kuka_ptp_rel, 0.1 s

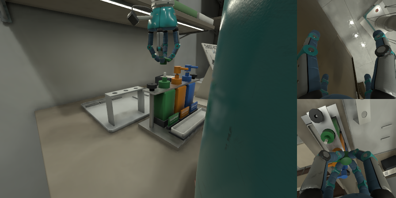R joints 53 114 -40 132 -73 90 -64, 286 -447 211, 2 -16 -99, 22 -96 16, 17, tips 0 -15 123, 14 0 122, 0 15 123, -16 0 123. L joints 84 96 -58 114 -66 103 -48, 359 397 278, 0 0 -100, 0 -100 0, 126, tips 0 73 123, 73 0 123, 0 -73 123, -73 0 123. Torso joints 479. Base. Head -60 20. Camera 124 -80 223, 47 -81 -35, -86 -51 0

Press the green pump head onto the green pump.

R: PTP_REL {A1 0.92, A2 -0.61, A3 1.22, A4 2.49, A5 1.59, A6 0.35, A7 -1.75}
R: GRIP(2.2)
